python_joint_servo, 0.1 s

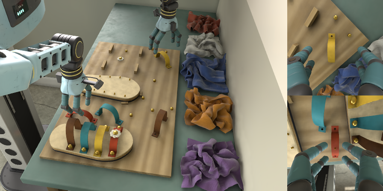R joints 98 54 -121 137 -106 70 2, 307 -163 71, 0 0 -100, -11 -99 0, 30, tips 19 -23 131, 19 23 131, -19 24 131, -19 -24 131. L joints 86 40 -99 78 -91 78 77, 551 232 84, 0 0 -100, 77 64 0, 99, tips 19 57 132, 19 -58 132, -19 -58 132, -19 58 132. Torso joints 704. Base. Camera 569 -697 663, -7 72 -69, 99 14 4
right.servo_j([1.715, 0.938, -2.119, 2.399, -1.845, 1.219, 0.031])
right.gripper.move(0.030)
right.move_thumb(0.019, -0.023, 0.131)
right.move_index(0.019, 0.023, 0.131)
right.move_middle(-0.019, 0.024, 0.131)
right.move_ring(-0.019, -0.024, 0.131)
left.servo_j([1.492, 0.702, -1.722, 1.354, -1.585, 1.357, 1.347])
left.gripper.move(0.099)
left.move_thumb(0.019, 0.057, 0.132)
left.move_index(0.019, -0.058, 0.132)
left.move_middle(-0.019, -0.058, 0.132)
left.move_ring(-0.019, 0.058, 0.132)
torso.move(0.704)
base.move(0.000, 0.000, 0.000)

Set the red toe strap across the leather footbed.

right.servo_j([1.701, 0.919, -2.151, 2.382, -1.881, 1.189, 0.044])
right.move_ring(-0.019, -0.023, 0.131)
left.servo_j([1.495, 0.703, -1.721, 1.356, -1.583, 1.361, 1.347])
left.gripper.move(0.082)
left.move_thumb(0.019, 0.047, 0.131)
left.move_index(0.019, -0.048, 0.131)
left.move_middle(-0.019, -0.047, 0.131)
left.move_ring(-0.019, 0.049, 0.131)
torso.move(0.702)
